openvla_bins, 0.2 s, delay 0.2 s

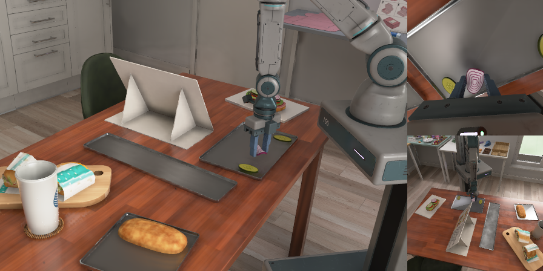R 176 47 1441, -6 89 45, 79 -23 56, 42. Base. Camera 717, 5 -89 -45

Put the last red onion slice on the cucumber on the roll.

128 127 127 128 128 128 96 128 128 128
